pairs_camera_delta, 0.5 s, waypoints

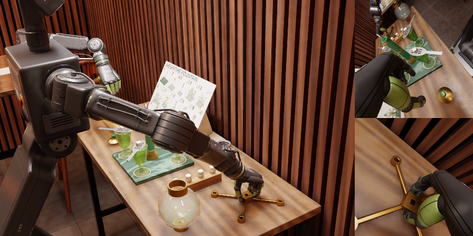R 234 262 1371, 7 89 45, 87 -27 41, 32, tips 15 23 124, 24 70 125, 7 70 125, -10 43 56, -22 42 51. L -289 -83 1718, 7 90 43, -49 -34 80, 30, tips 15 -16 125, 15 -78 126, 7 -44 74, -10 -40 66, -21 -39 60. Base. Camera 858, -7 -90 -43

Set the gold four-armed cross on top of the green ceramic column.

R: position x=-36 y=-56 z=+0 rotation rx=+0.0 ry=+0.0 rz=+0.1 grip=-15 thumb thumb_x=+1 thumb_y=+16 thumb_z=-3 index index_x=-1 index_y=-8 index_z=-2 middle middle_x=-1 middle_y=-7 middle_z=-2 ring ring_x=+0 ring_y=+0 ring_z=+0 little little_x=+0 little_y=+0 little_z=+0 | L: position x=+0 y=+0 z=-1 thumb thumb_x=+0 thumb_y=+0 thumb_z=+0 index index_x=+0 index_y=+0 index_z=+0 middle middle_x=+0 middle_y=+0 middle_z=+0 ring ring_x=+0 ring_y=+0 ring_z=+0 little little_x=+1 little_y=+0 little_z=-1 | base forward=+0 left=+0 turn_left=+0.0
